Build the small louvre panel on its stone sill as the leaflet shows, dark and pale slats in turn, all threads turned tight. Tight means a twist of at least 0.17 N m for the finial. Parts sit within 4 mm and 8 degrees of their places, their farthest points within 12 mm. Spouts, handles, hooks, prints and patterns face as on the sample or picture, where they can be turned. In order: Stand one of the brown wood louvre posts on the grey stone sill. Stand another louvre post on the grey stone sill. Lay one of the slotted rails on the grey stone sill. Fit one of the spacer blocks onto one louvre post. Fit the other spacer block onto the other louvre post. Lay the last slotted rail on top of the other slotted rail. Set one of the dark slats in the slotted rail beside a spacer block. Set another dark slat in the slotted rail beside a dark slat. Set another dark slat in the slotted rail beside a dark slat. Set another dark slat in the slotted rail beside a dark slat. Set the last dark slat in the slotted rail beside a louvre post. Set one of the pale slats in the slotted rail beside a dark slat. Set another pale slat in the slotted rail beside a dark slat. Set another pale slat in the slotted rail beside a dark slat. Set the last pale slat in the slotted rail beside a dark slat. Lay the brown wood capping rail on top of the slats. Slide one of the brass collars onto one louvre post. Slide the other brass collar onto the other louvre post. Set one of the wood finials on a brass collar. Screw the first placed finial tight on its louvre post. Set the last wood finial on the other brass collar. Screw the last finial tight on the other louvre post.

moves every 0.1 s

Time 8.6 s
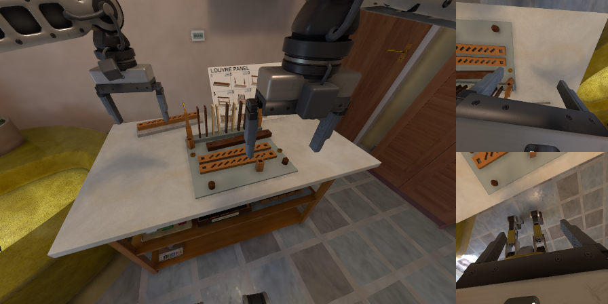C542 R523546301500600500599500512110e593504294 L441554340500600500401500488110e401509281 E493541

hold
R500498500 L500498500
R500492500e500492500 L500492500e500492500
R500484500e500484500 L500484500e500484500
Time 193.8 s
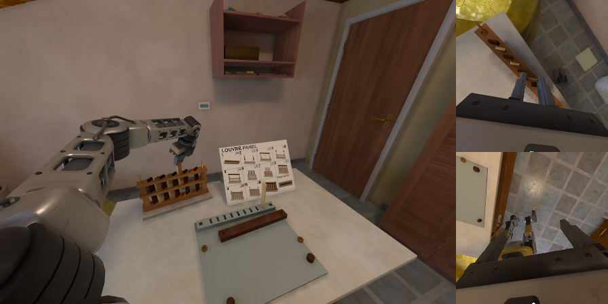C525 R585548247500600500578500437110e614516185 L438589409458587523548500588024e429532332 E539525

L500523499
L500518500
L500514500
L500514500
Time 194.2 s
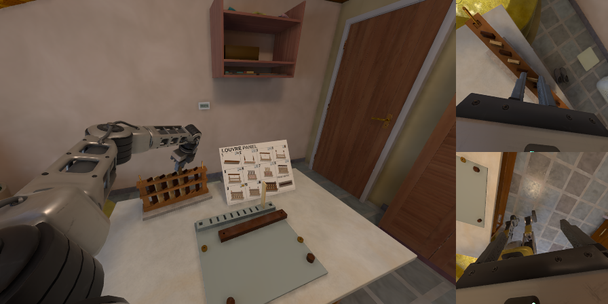C525 R585548247500600500578500437110e614516185 L438598408458587523548500588024e429535333 E539525

L499515499501500500500e501502501
L499511500
L500507500
hold
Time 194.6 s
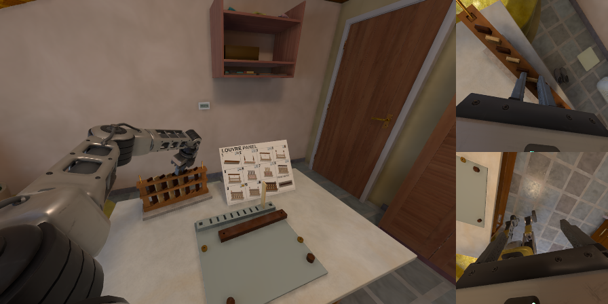C525 R585548247500600500578500437110e614516185 L438603408458587524548499588024e430536333 E539525

hold
hold
L500500500500500500510
L500500500500500500508
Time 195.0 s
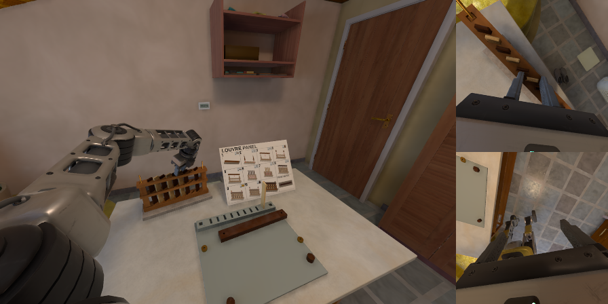C525 R585548247500600500578500437110e614516185 L438603408458587524548499588034e430536333 E539525

hold
hold
L500498500
L500495500
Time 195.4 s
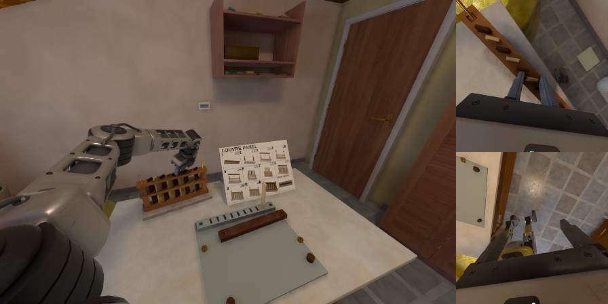C525 R585548247500600500578500437110e614516185 L438602408458587524548499588032e430536333 E539525

L500490500
L500484500
L503481500500502499500
L508483499500505500500
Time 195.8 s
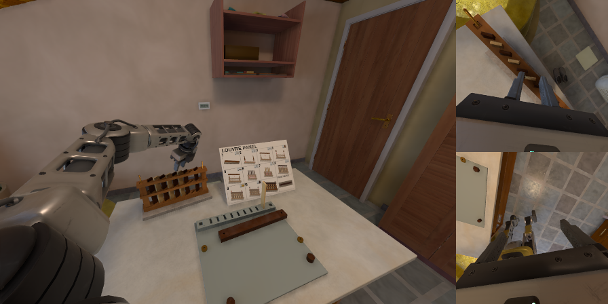C525 R585548247500600500578500437110e614516185 L439596408458587525549499587032e428534332 E539525

L515486498501509500500
L522490498502514500500
L526494498502517500500
L527496497502519500500
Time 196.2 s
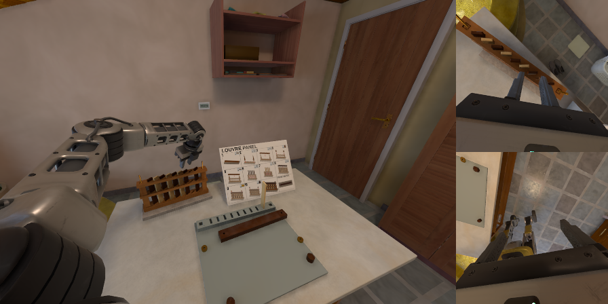C525 R585548247500600500578500437110e614516185 L449592407465587536567497574032e426533331 E539525

L529498497502519500505
L529499497502519500500
L529500497502519500500
L528500496502518500500
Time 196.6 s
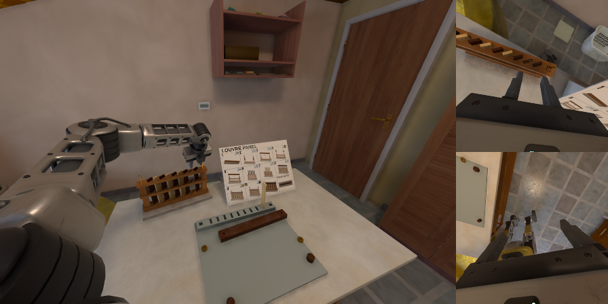C525 R585548247500600500578500437110e614516185 L461591406476585547585495552037e424533330 E539525

L528500496501518500500e499498499
L529500496502519500500e501495500
L530499496502519499500e500499500
L529499496502519499500
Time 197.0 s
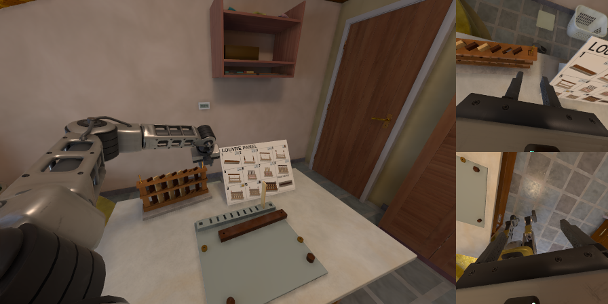C525 R585547247500600500578500437110e613516185 L474591404491584554596494526037e424532330 E539525

L528500496502518500500
L529500496502518500500
L530500495502519500500
L529500495502519500500
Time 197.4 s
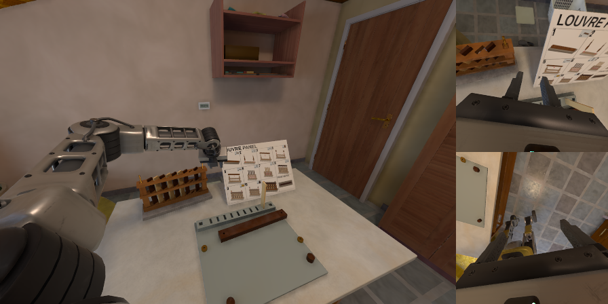C525 R585547247500600500578500437110e613516185 L484591403504582557600494502037e424532330 E539525

L529500495502519500500
L529499495501519500500e505498502
L530499494501519500500e508495503
L529499494502518499500
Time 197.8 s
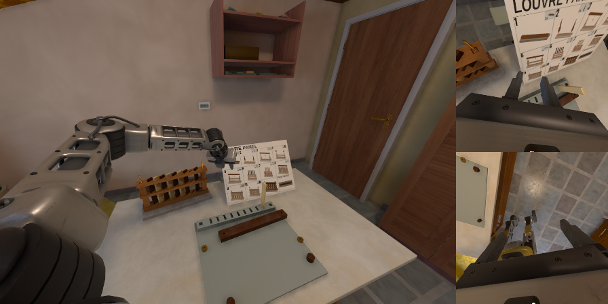C525 R585547247500600500578500437110e614516185 L499591400521581555595495471037e427532332 E539525

L528500494502518499500
L529500494502519500500
L529500494502519500500
L529500494502519500500
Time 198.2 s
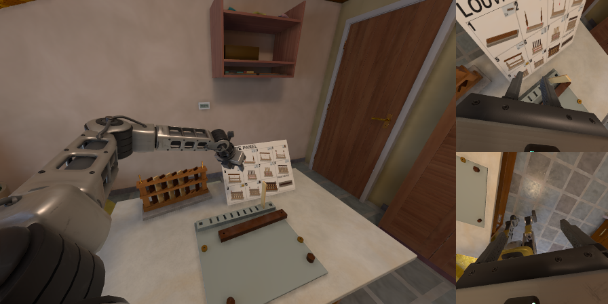C525 R585547247500600500578500437110e613516185 L511591397536579549584495445037e431532333 E539525

L529499493502519500500
L528499493502518500500
L528500493502518500500
L529500493502519500500
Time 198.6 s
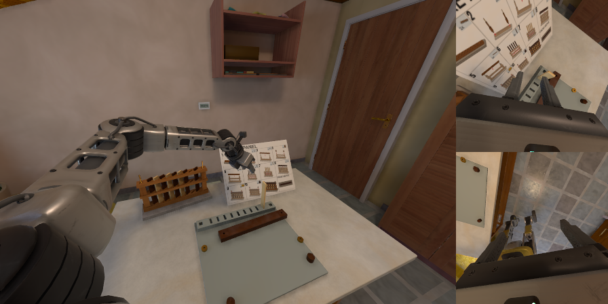C525 R585547247500600500578500437110e614516185 L523590394548578540566498425037e436533335 E539525

L528501493502519500500
L528502493502519499500
L527505493502518500500
L525507493502517500500
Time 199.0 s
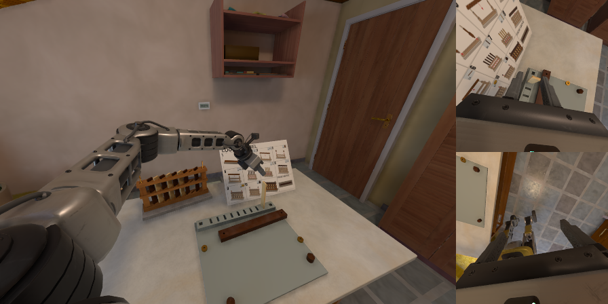C525 R585547247500600500578500437110e614516185 L535592391558577527543500410037e444536337 E539525

L519508494501513500500
L511510497501508500500
L506508498501504500500
hold
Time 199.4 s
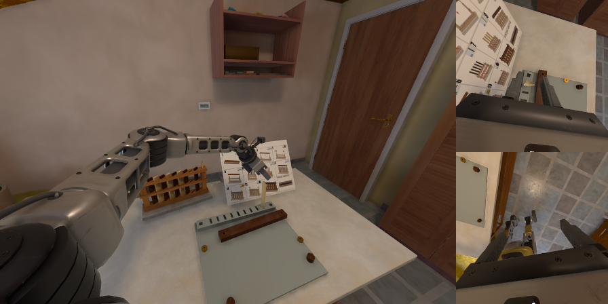C525 R585547247500600500578500437110e614516185 L540595390560577522533501406037e448539338 E539525

hold
hold
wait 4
L500507500500501500500
L499513500500501499500
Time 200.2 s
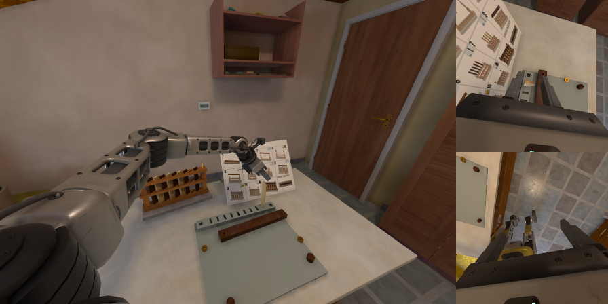C525 R585547247500600500578500437110e614516185 L540596390560577522533501405037e449540338 E539525

L500519499500501499500
L500520499
L500516499
L500510500
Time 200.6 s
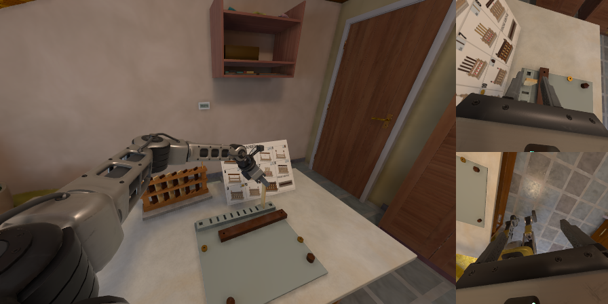C525 R585547247500600500578500437110e613516185 L540604390561576521532501405037e449544338 E539525

L500505500
hold
hold
L500500500500500500482
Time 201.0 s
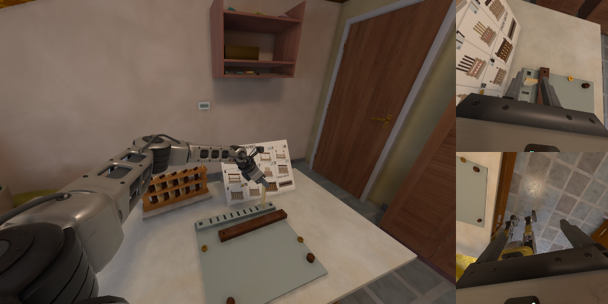C525 R585547247500600500578500437110e614516185 L540605390561576521532501405037e449544338 E539525

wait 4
L500500500500500500493
hold
hold
L500494500e501494501
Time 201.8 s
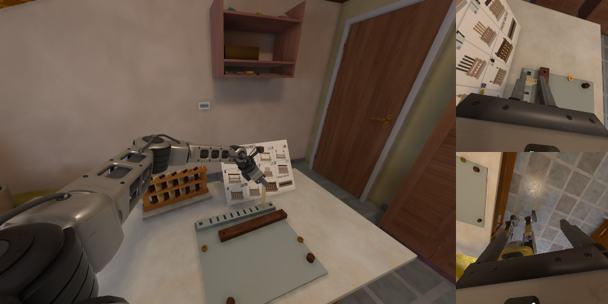C525 R585547247500600500578500437110e614516185 L540605390561576521532501405024e449544338 E539525

L500487500
L499476500
L497469500
L493463502500495500500
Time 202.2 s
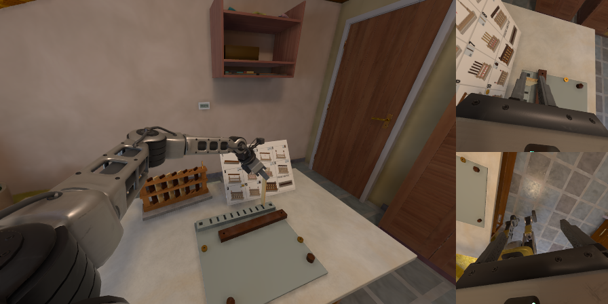C525 R585548247500600500578500437110e614516185 L539594390561576522533501405024e448539338 E539525

L487464505499490500500
L481469507499485500500
L477476509499483500500
L476481510500482500500
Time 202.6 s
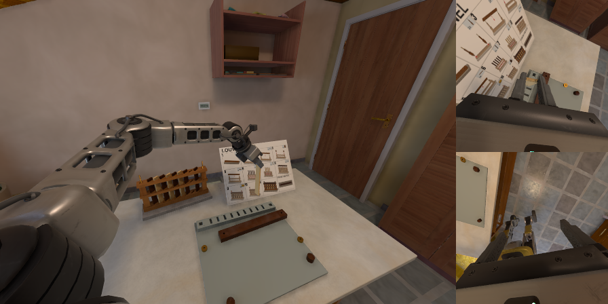C525 R585548247500600500578500437110e614516185 L530582393555576534553500415024e441532336 E539525

L476484510500481500500
L476486509500481500500
L475487509499481500500e489489495
L475488509499481500500
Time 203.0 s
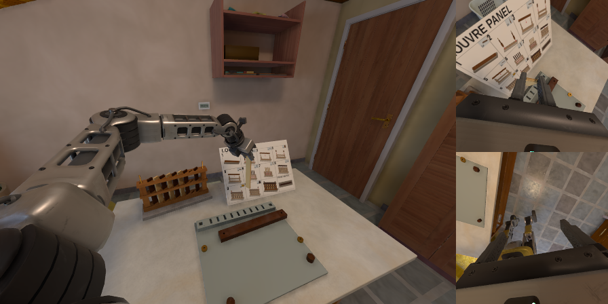C525 R585548247500600500578500437110e614516185 L520576397544576547574499433024e435528334 E539525

L475489509499481500500
L475490509499481501500
L475490509500481501500
L474490509500481500500
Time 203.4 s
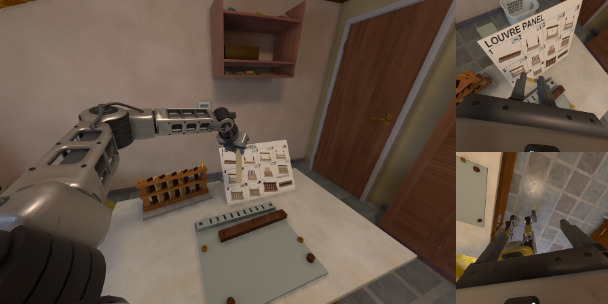C525 R585548247500600500578500437110e614516185 L509571401528577557590500456024e432525332 E539525

L474491508500481500500
L474490508499481500500
L475490508499481500500
L475490508500481500500
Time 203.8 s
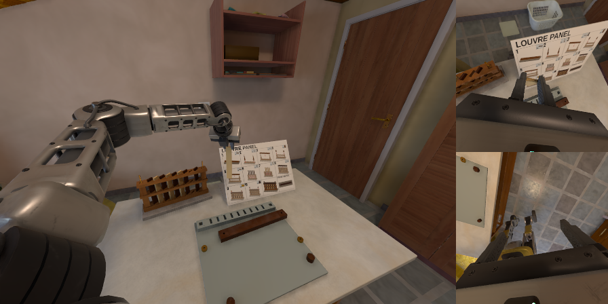C525 R585548247500600500578500437110e614516185 L498567404511578562599499483024e431524332 E539525

L475491507500481501500e502493499
L474491507500481501500e503492499
L474490507500481500500
L474490507499481500500
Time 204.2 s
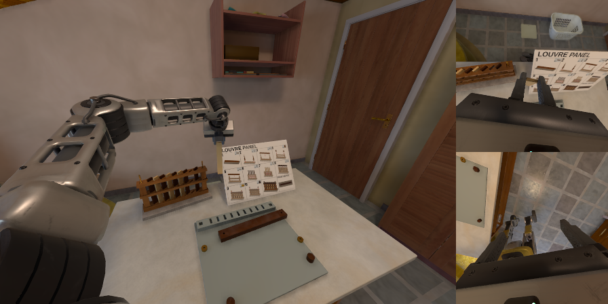C525 R585547247500600500578500437110e614516185 L487563407493578563599499512024e431521331 E539525

L474490507499481500500
L475491506500481500500
L475491506500482500500
L474491506500482501500
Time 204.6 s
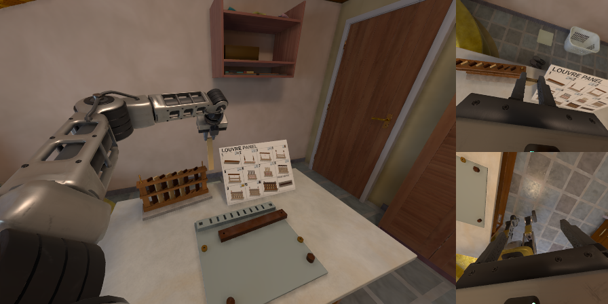C525 R585547247500600500578500437110e614516185 L477559410479578559594499535024e433520332 E539525

L474491505500481501500
L475492505500481500500
L475493505499481500500
L475494505499481500500
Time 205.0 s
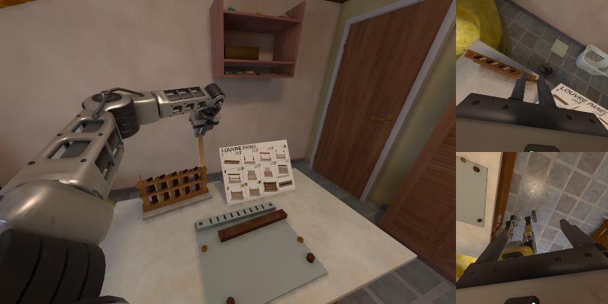C525 R585547247500600500578500437110e614516185 L465555412461579548578500563024e437519332 E539525

L476494505500482500500
L476497505500482500500
L476500505500482501500
L478505504500483501500
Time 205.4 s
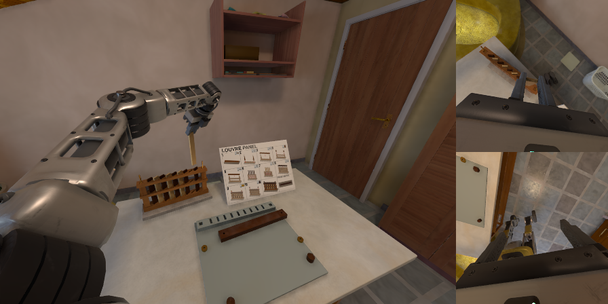C525 R585547247500600500578500437110e614516185 L455554414451579537561500579024e443519334 E539525

L481509503500486500500
L488513502500491500500
L494513501500495500500
L498508501
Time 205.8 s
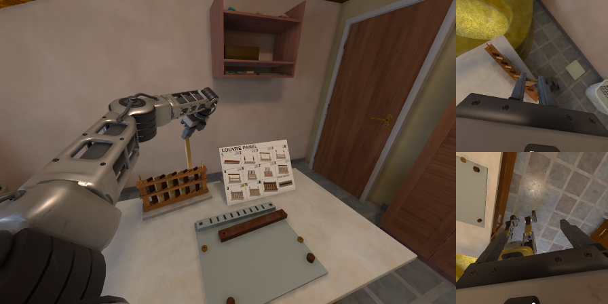C525 R585547247500600500578500437110e614516185 L450560415445579529548500588024e446521335 E539525

hold
hold
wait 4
L501505499
L502509498499501500500
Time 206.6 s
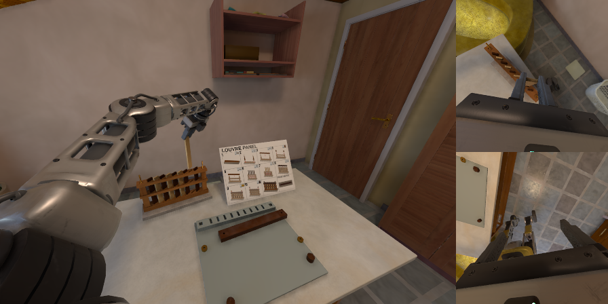C525 R585547247500600500578500437110e614516185 L450560415446579529548500588024e446522335 E539525

L501510499
L500508500
L500508500
L500509499
